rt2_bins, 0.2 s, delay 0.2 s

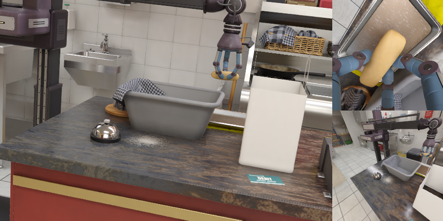R 71 981 1093, 0 0 -100, 99 17 0, 25, tips 0 -33 146, 12 8 145, -12 7 146. Camera 1630 1087 1335, -95 -19 -25, -22 97 11

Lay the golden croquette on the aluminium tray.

0 128 128 112 128 128 128 238 128 128 128 128 128 128 128 128 128
